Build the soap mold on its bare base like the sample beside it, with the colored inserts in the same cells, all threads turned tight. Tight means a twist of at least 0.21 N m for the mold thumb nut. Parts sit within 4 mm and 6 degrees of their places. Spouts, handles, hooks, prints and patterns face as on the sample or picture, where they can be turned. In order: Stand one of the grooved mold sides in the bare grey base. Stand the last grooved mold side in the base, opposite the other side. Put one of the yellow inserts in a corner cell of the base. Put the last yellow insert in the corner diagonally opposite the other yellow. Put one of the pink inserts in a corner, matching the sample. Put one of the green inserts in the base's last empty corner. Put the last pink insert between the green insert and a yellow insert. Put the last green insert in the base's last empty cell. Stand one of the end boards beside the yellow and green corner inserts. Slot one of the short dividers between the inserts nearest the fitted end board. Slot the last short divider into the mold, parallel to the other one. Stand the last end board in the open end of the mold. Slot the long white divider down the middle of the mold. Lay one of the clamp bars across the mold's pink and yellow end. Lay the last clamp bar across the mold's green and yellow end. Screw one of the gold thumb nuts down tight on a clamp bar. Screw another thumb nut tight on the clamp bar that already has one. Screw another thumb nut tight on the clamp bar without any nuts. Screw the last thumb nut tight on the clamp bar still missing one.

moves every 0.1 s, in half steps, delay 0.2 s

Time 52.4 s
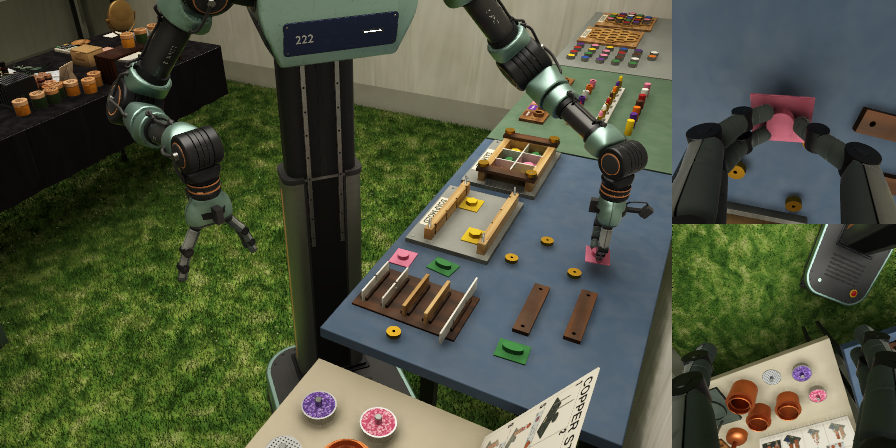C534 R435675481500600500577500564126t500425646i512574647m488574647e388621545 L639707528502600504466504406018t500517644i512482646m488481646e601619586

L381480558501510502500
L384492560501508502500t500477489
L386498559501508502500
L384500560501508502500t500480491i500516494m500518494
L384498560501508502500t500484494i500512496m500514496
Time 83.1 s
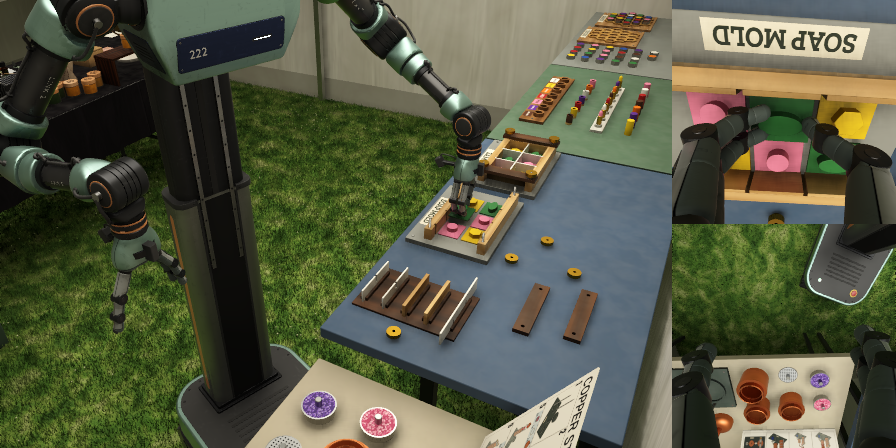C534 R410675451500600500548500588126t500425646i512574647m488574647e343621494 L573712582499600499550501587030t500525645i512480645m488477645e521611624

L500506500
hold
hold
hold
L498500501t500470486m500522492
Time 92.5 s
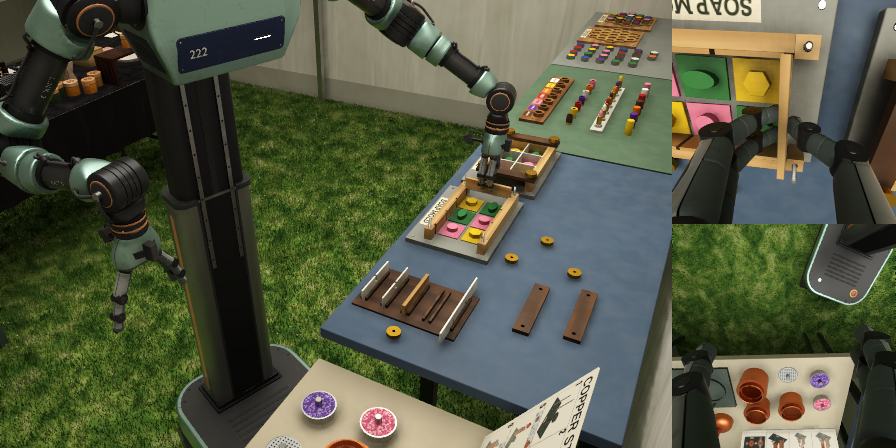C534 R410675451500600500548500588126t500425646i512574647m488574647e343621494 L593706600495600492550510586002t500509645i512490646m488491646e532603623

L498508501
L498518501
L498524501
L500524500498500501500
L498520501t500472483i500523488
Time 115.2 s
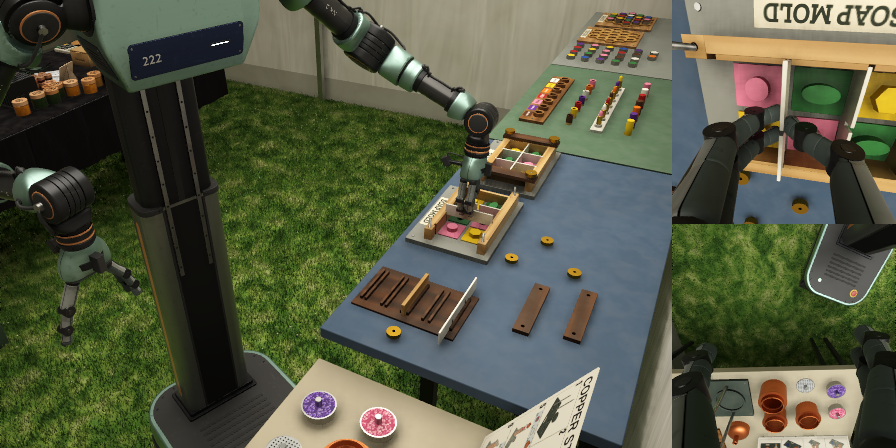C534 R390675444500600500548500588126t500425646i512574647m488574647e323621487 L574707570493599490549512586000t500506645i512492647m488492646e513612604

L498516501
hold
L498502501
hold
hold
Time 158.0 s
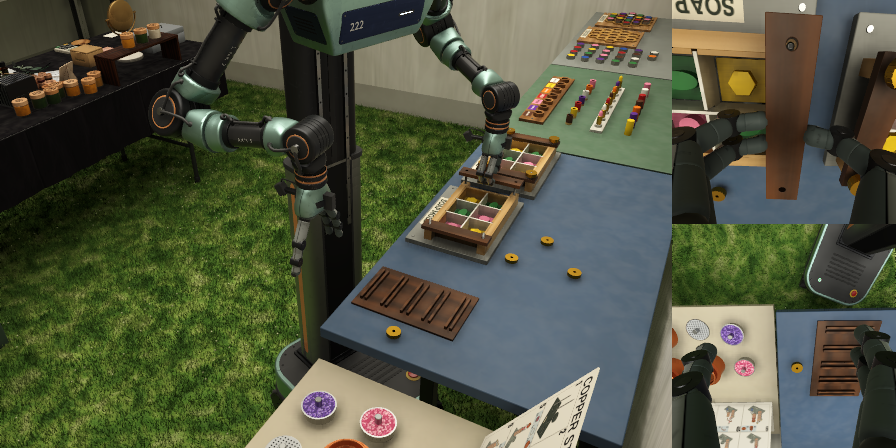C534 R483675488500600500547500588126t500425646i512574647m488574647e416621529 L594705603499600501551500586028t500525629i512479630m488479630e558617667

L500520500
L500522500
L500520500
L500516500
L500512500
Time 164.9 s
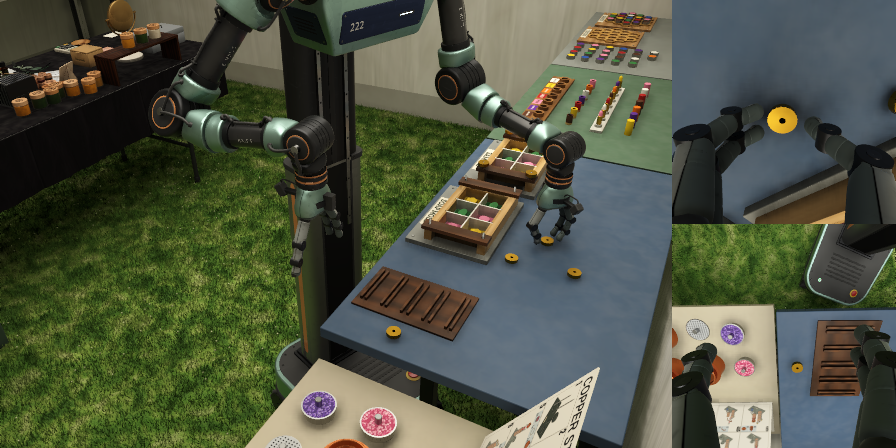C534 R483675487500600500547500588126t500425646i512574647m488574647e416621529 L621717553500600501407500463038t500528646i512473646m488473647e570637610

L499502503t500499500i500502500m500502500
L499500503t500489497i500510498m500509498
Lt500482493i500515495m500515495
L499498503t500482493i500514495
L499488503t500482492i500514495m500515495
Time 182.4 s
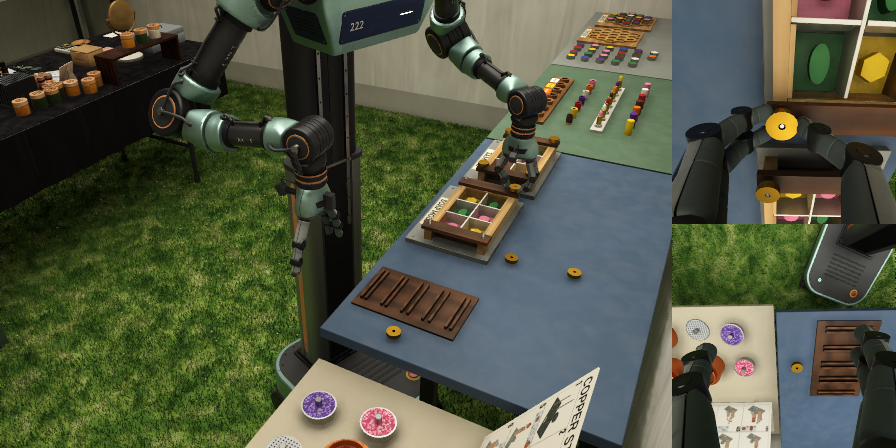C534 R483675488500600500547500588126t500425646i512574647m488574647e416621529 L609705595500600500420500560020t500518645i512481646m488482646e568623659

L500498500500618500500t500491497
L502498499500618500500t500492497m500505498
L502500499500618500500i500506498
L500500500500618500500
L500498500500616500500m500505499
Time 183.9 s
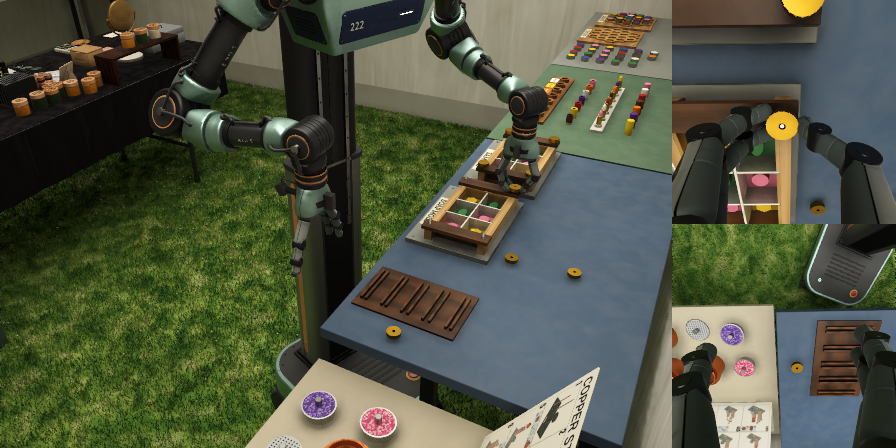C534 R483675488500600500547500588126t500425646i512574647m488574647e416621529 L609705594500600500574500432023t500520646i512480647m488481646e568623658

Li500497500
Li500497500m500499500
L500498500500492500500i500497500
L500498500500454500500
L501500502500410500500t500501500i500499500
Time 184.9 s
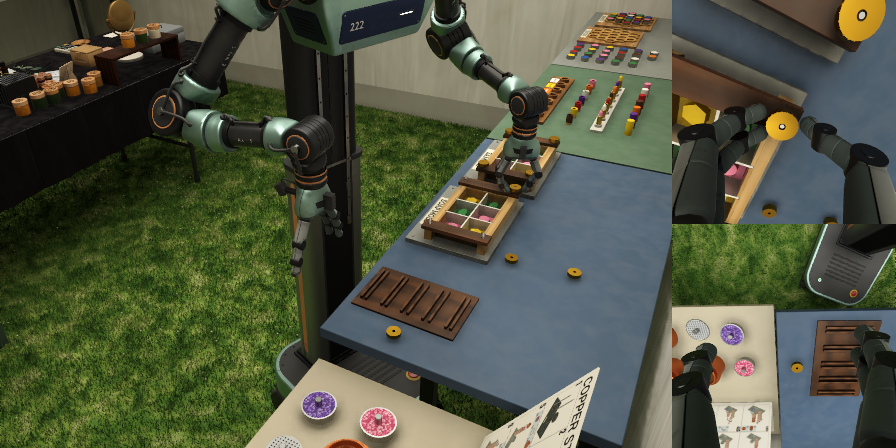C534 R483675488500600500547500588126t500425646i512574647m488574647e416621529 L610705595500600500600500494031t500524646i512476646m488477646e569623659

L498500501500380500500t500501500
L498498501500384500500
L498498501500384500500
L496498502500382500500
L496500502500384500500
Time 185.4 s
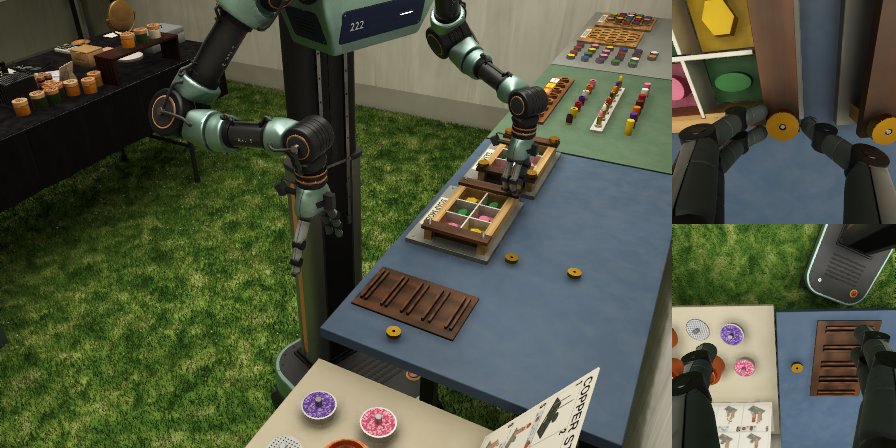C534 R483675488500600500547500588126t500425646i512574647m488574647e416621529 L609705595500600500554500584032t500525646i512476646m488476646e569623659

L498500501500384500500
L498500501500384500500
L498498501500384500500
L494498496498382501500t500496499
L486498487496382502500m500501500
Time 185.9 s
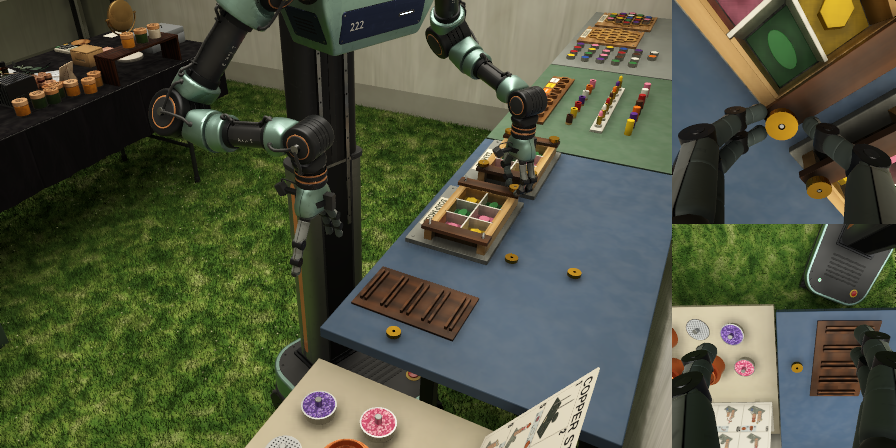C534 R483675488500600500547500588126t500425646i512574647m488574647e416621529 L609705595500600501454500589036t500529646i512475647m488476646e569623659

L481496475496378500500t500493498i500504499m500504499
L480496463493378499500t500499500i500501500m500499500
L484494451490376498500t500502501i500499500m500499500
L493500473497376499500
L501500493498380501500i500499500
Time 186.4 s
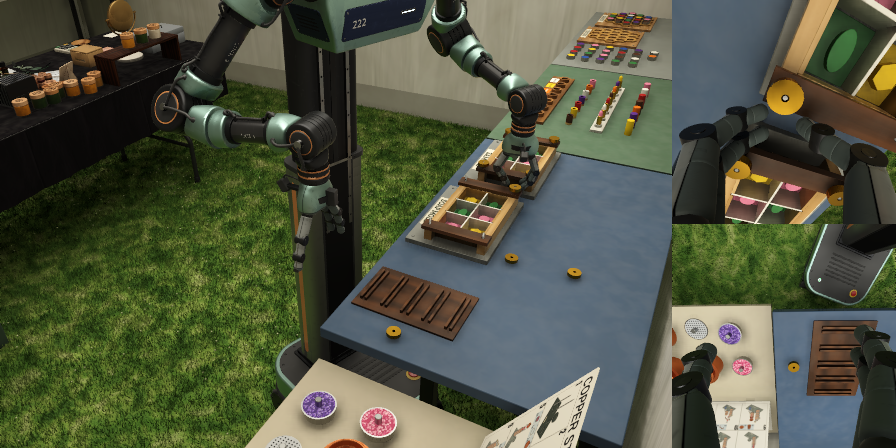C534 R483674490500600500547500588126t500425646i512574647m488574647e415620529 L610705599500600501400500506026t500521644i512477646m488478646e569623660

L505502507498380501500
L504502509500380500500
L502500506500382500500t500498500i500502500m500501500
L500498500499384498500t500495500i500504500m500499500
L499496498499384498500i500505500
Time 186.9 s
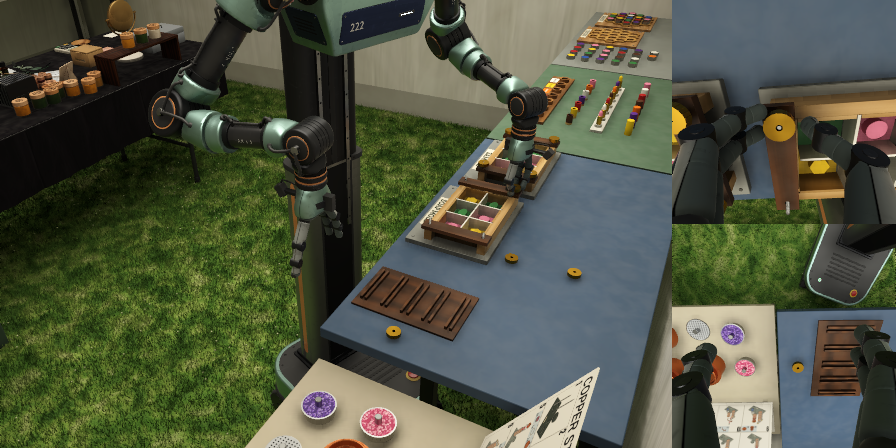C534 R483675488500600500547500588126t500425646i512574647m488574647e416621529 L609705594499600500457500410032t500525645i512476646m488475646e568624658

L499498498500414500500t500495500i500505500
L499498498501456502500t500499500i500501500
L495500498501516502500t500490496i500505498m500514497
L492498497498574501500t500480491i500513495m500524494
L493498499498606501500t500470484i500521491m500531490
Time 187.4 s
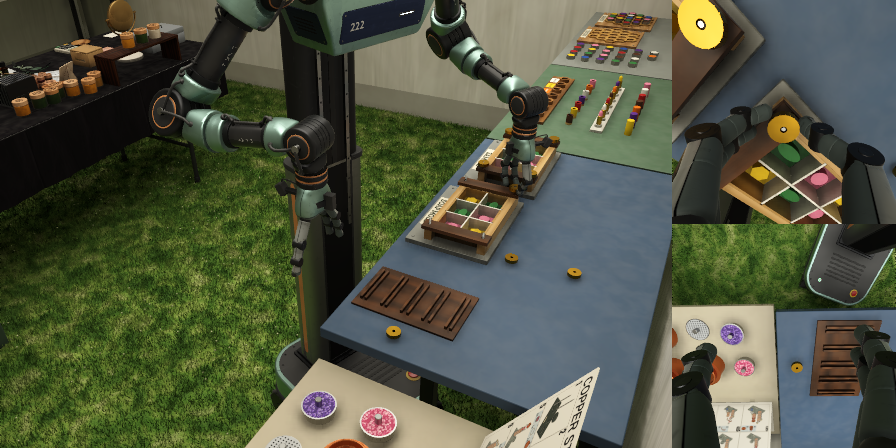C534 R483675488500600500547500588126t500425646i512574647m488574647e416621529 L610705595500600501524501403032t500522646i512481646m488465648e568623658

L494498500500618500500t500471485
L494498502500618500500i500520491m500522492
L494496507500620500500t500474487i500521491m500515495
L496496506500618500500t500477489i500519492m500513496
L497496508500620500500
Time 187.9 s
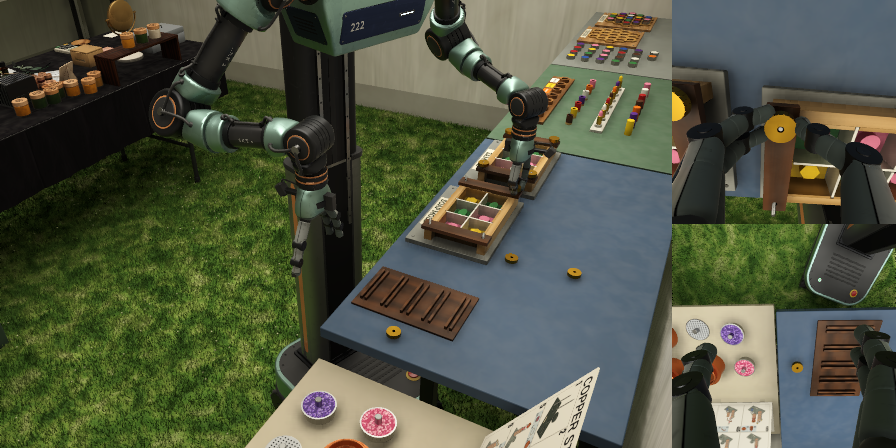C534 R483675487500600501547500588126t500425646i512574647m488574647e416621529 L609705594500600500444500417018t500517644i512484645m488479645e568624658

L499496507500620500500t500478490i500517493m500511497
L500498506500618500500
L500496506500620500500t500479490m500510497
L502496506500620500500t500480491i500516494
L504498505502618499500
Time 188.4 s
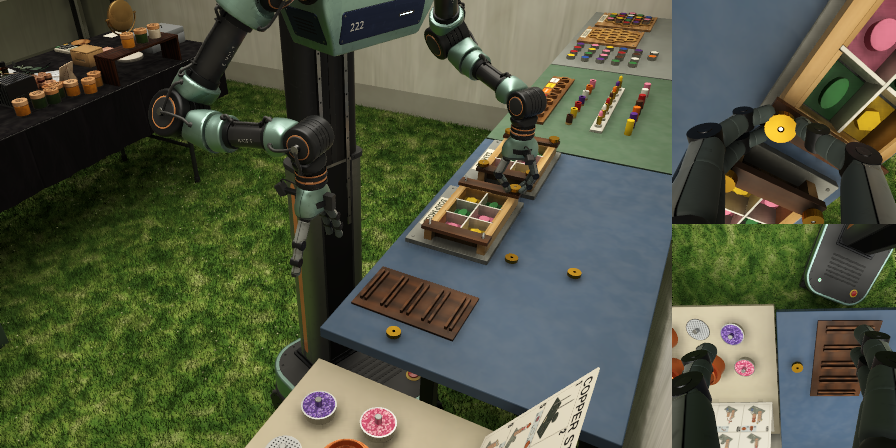C534 R483675487500600500547500588126t500425646i512574647m488574647e416621529 L608705594500600500400500508019t500517644i512484645m488479645e568623659

L504496505502620499500m500509498
L503496503500618500500t500481492i500516494
L505498502500618500500
L504498500499618498500
L504496500499618498500t500483493i500515495m500508498
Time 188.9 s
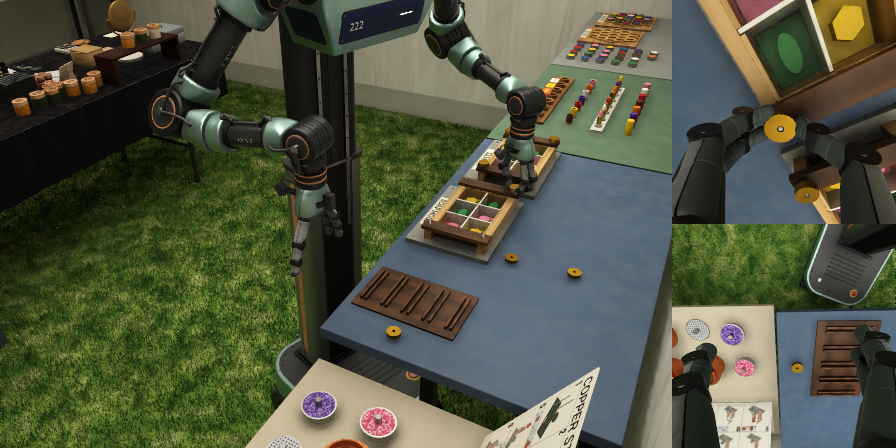C534 R483675488500600500547500588126t500425646i512574647m488574647e416621529 L608705595500600500459500591019t500517644i512483645m488478646e568623659

L504498498500620500500t500484493i500514494m500506498
L503498497500618500500
L503498497500616500500t500485494i500513495m500505499
L502498495500618500500
L500496496500616500500t500485493
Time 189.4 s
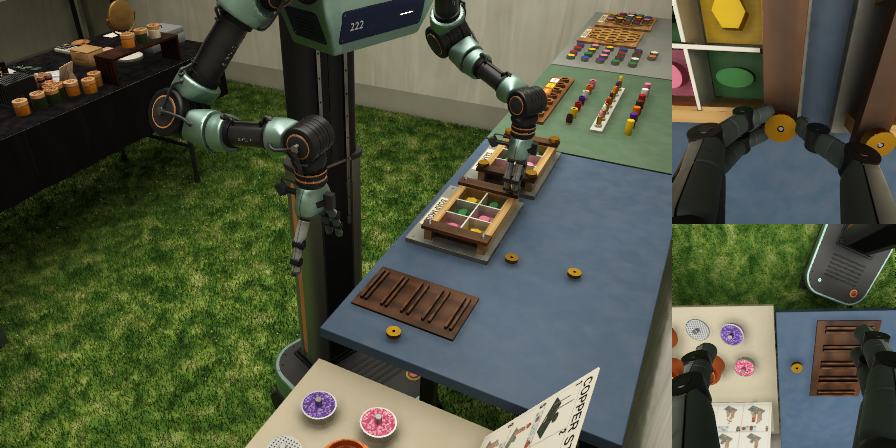C534 R483675488500600500547500588126t500425646i512574647m488574647e416621530 L609705596500600500560500580019t500517645i512483645m488479646e569623659

L498496494500616500500
L498498494500618500500
L497498497500618500500t500492497i500507498m500504499
L498498501500618500500t500499500i500501500m500503499
L499500509502598499500t500501500i500502499m500501499
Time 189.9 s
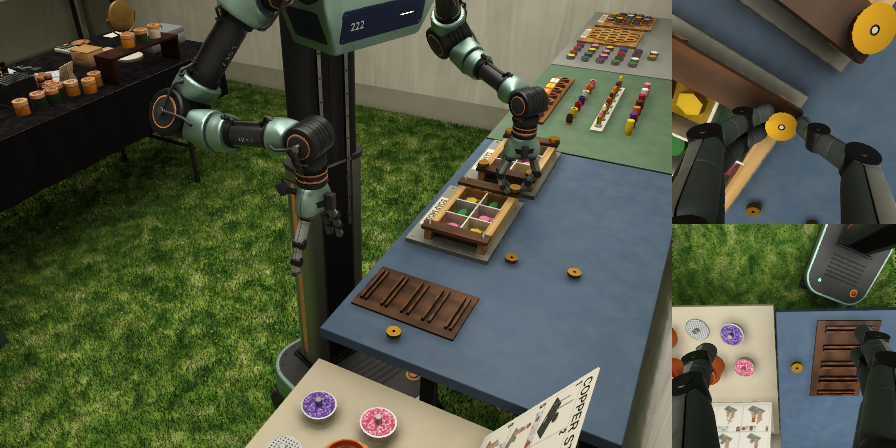C534 R483675488500600500547500588126t500425646i512574647m488574647e416621530 L610705594500600499597500476023t500518645i512481646m488475647e569623658

L506500515503556497500t500503500i500502499m500497499
Lt500503500i500501499m500496500
L504500505500504500500m500499500
Lm500501500
hold
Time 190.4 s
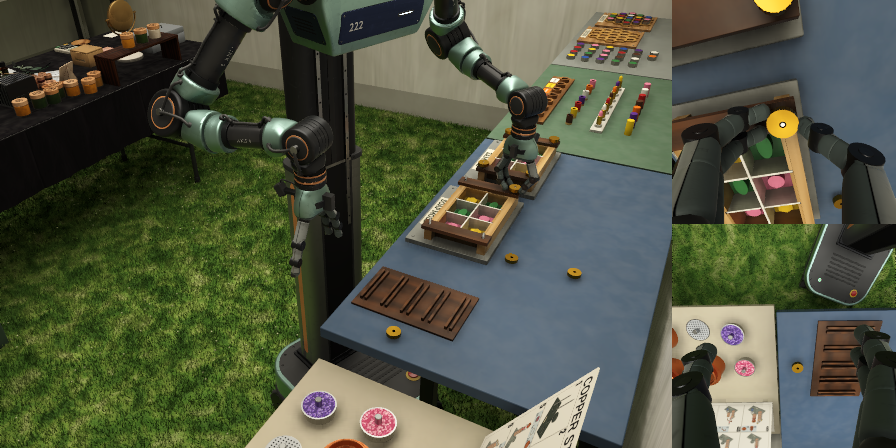C534 R483675488500600500547500588126t500425646i512574647m488574647e416621529 L610705595500600500570500429027t500521645i512479646m488475646e569623659

hold
Lt500502500
L497500499t500503500i500498500
hold
hold
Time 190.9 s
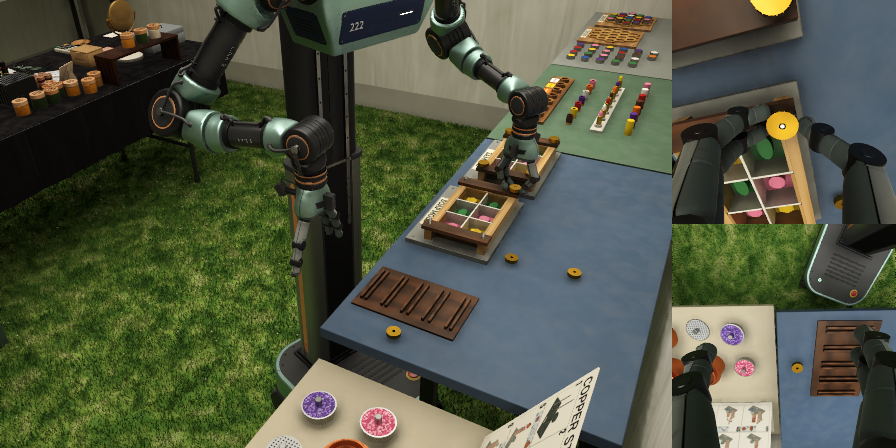C534 R483675488500600500547500588126t500425646i512574647m488574647e416621530 L609705594500600500570500429027t500522645i512479646m488476646e569623659

L500498500
hold
L500498500500494500500
L501498502500458500500
L501498502500416500500i500499500
L499500503500392500500
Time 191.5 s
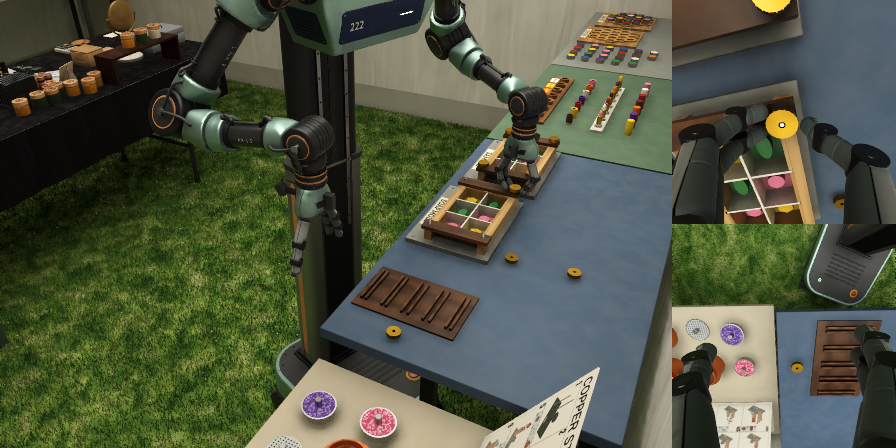C534 R483675488500600500547500588126t500425646i512574647m488574647e416621529 L609705594500600500571500430031t500524645i512477646m488476646e568623658

L499500503500386500500
L499500503500386500500t500501500
L499498503500386500500
L499498503500386500500
L499498503500384500500
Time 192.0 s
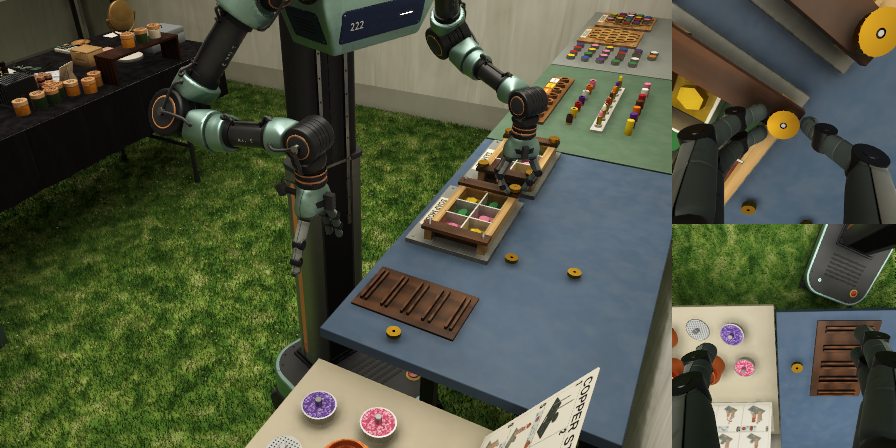C534 R483675488500600500547500588126t500425646i512574647m488574647e416621529 L609705594500600500599500512031t500525645i512476646m488476646e568623658

L499500503500386500500
L498500501500386500500
L498498501500384500500
L498498501500388500500
L496498502500388500500
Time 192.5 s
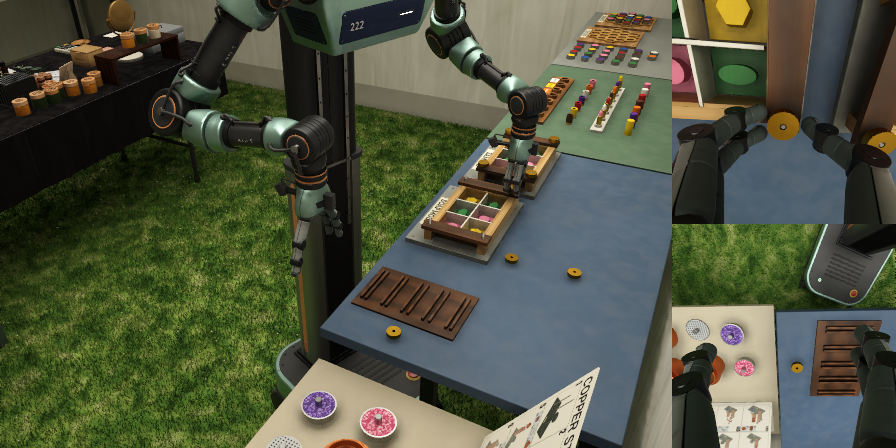C534 R483675488500600500547500588126t500425646i512574647m488574647e416621529 L609705595500600500540500592032t500525645i512476646m488476646e568623659

L496500502500386500500
L498500501500384500500
L500500500500386500500
L499498498500386500500
L497498499500386500500
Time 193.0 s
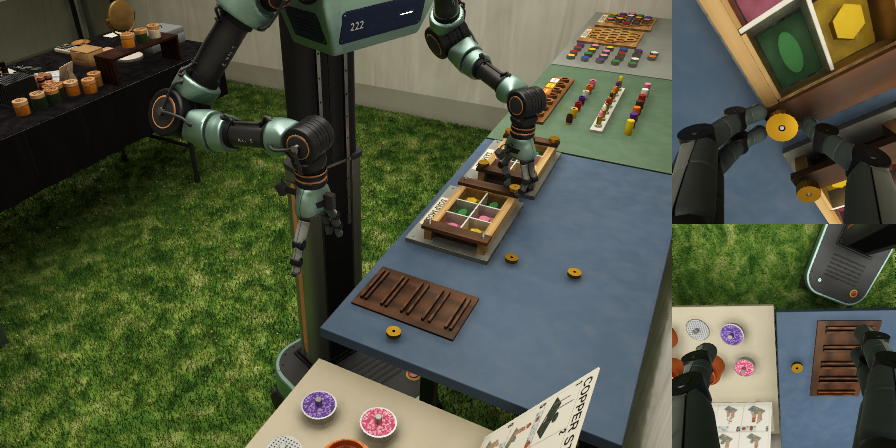C534 R483675488500600500547500588126t500425646i512574647m488574647e416621529 L609705595500600500442500582032t500525645i512476646m488476646e568623659

L499498498500386500500
L499500498500386500500
L500500500500388500500
L500498500500386500500t500497500i500502500m500502500
L500498500500386500500t500489500i500510500m500510500
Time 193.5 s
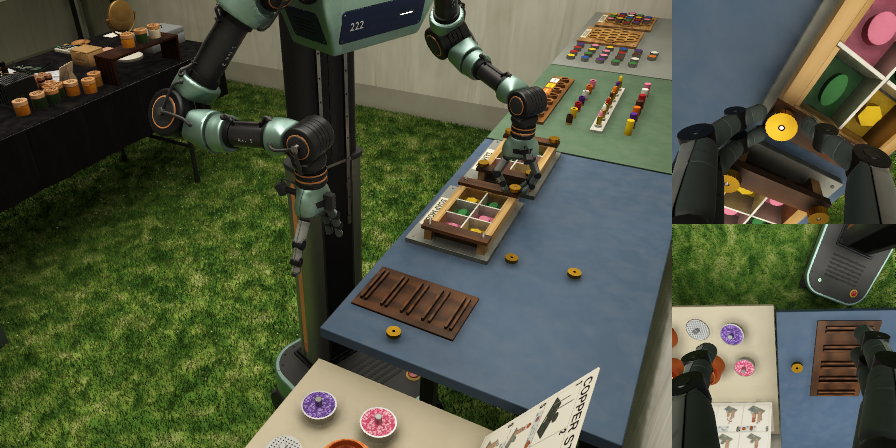C534 R483675488500600500547500588126t500425646i512574647m488574647e416621529 L609705594500600500400500492032t500525645i512476646m488476646e568623658

L500498500500390500500t500490497i500507498m500507498
L500500500500424500500t500480492i500515495m500515495
Lt500474485i500521490m500521490
L498498501500530500500i500520492m500520492
L498496501499582498500t500474486i500522491m500522491
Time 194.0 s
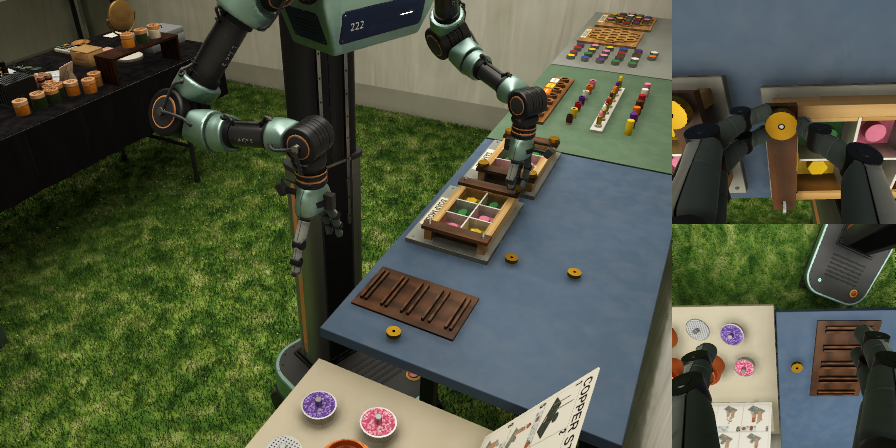C534 R483675488500600500547500588126t500425646i512574647m488574647e416621529 L609705594500600500446500416020t500518644i512481646m488481646e568623658

L498496501499608498500t500479490i500518494m500518494
L498496501500612500500t500483493i500515495m500515495
L498496501500612500500
L498496501500612500500
L500498500500612500500t500481491i500516494m500516494
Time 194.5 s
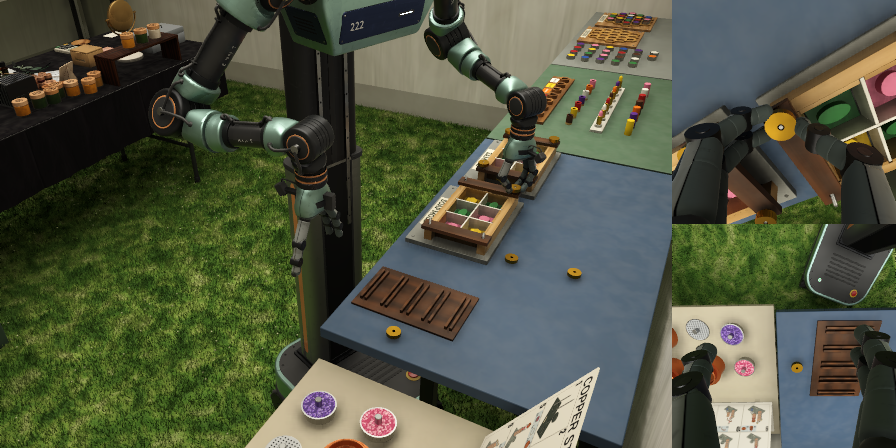C534 R483675488500600500547500588126t500425646i512574647m488574647e416621529 L609705594500600500406500466018t500517644i512482645m488482646e568624658

L500498500500616500500t500477489i500518493m500519493
L500496500500616500500t500475487i500520492m500521492
L500496500500612500500t500473486i500521491m500522491
L500496500500612500500
L500496500500614500500m500521491
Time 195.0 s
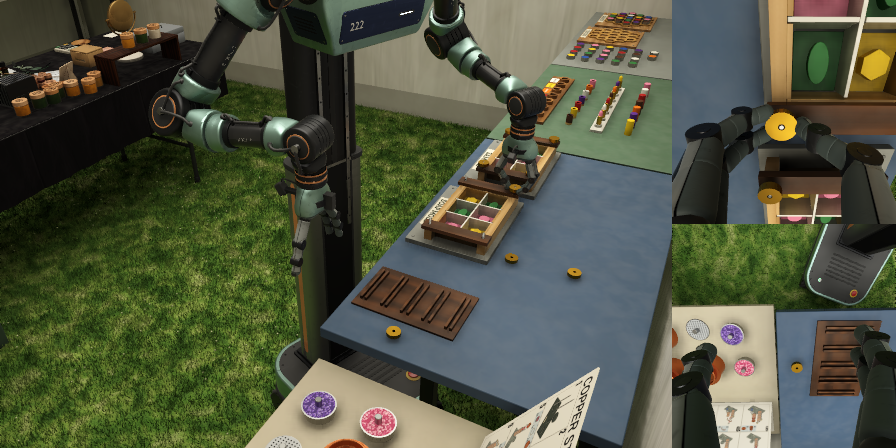C534 R483675488500600500547500588126t500425646i512574647m488574647e416621529 L609705595500600500422500563018t500517644i512482645m488482646e568623659

L499496498500614500500
L499496498500616500500
L499496498500614500500
L499496498500614500500
L499496498500614500500
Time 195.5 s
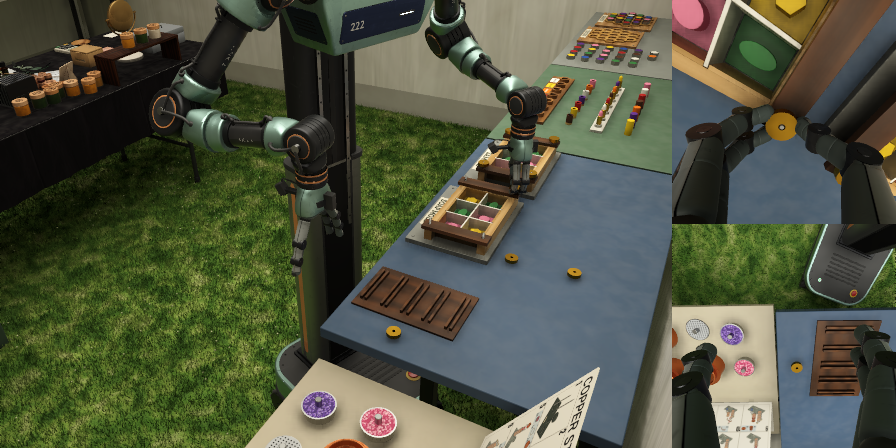C534 R483675488500600500547500588126t500425646i512574647m488574647e416621529 L609705595500600500513500599018t500518644i512483645m488483646e568623659

L498496496500614500500
L498496496500616500500
L498496496500612500500
L498496496500614500500
L497496497500610500500
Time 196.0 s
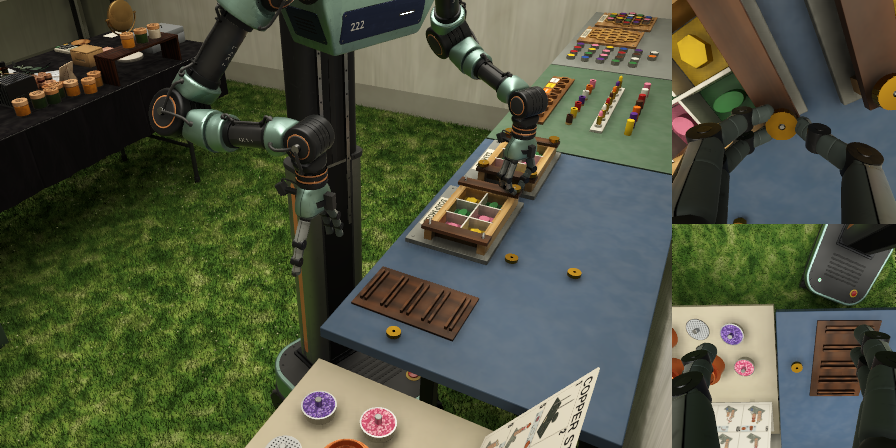C534 R483675488500600500547500588126t500425646i512574647m488574647e416621529 L610705595500600500592500540018t500518644i512483645m488483646e569623659

L497496497500574500500
L497496499500530500500
hold
hold
L497496499500496500500t500485494i500512496m500512496
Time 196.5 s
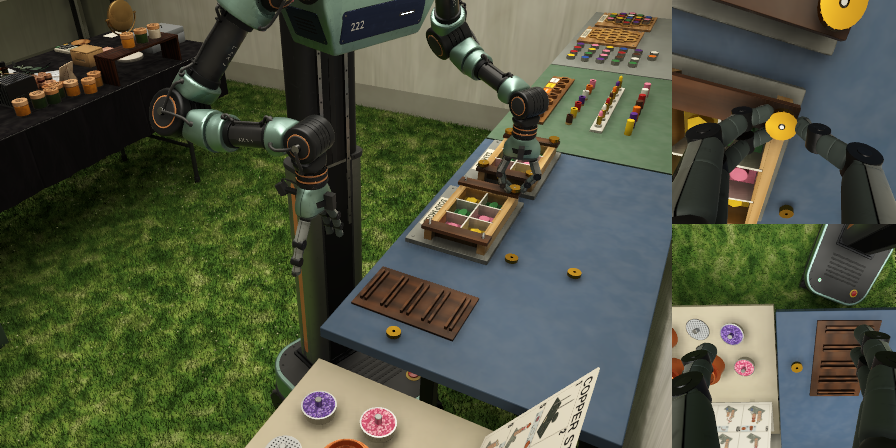C534 R483675488500600500547500588126t500425646i512574647m488574647e416621529 L610705595500600500595500468018t500518644i512483645m488483646e569623658

L497496499500494500500t500498500i500501500m500501500
L497496499500494500500t500501500i500499500m500499500
L497498499499488498500t500502500i500498500m500497500
L497498499500460500500t500502499i500497499
L498498501500432500500
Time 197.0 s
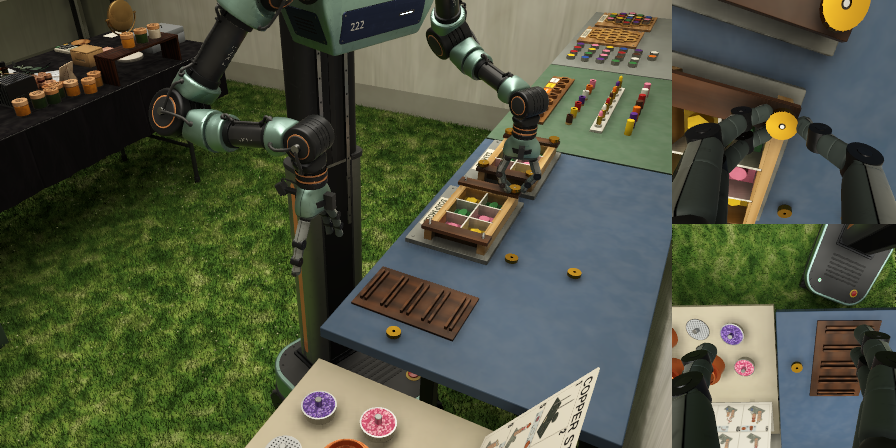C534 R483675488500600500547500588126t500425646i512574647m488574647e416621529 L610705595500600500596500471021t500519645i512481646m488482646e569623658

L501498502500418500500m500499500
L499500503500418500500t500502501i500502501m500503501
L499500503500416500500t500503501i500508501
L497498503500422500500m500504500
L499498503500444500500i500500501m500505500
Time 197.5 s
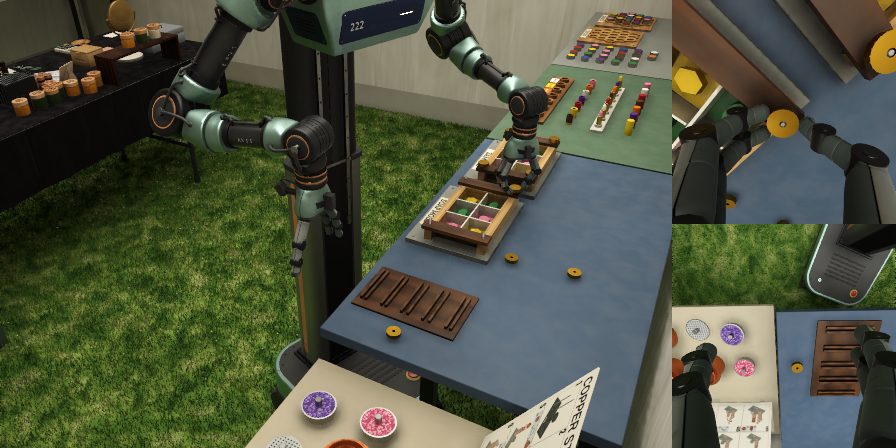C534 R483675488500600500547500588126t500425646i512574647m488574647e416621530 L610705594500600500596500526026t500522644i512479645m488480646e569623659

Lt500494499i500502499m500505499
L502500499500516500500t500482494i500511495m500513495
L502500499500544500500t500472487i500520491m500521490
L502498499500564500500t500472486i500522490m500523489
L500498500500576500500t500472486i500523490m500523489
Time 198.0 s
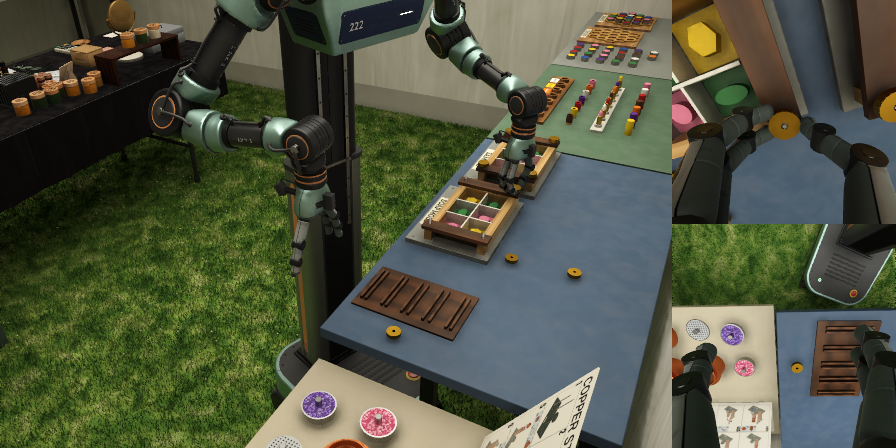C534 R483675488500600500547500588126t500425646i512574647m488574647e416621530 L609705595500600500582500557021t500521645i512482646m488484647e568623659

L499498498500580500500t500473487
L499498498500574500500
L500498500500548500500
hold
hold
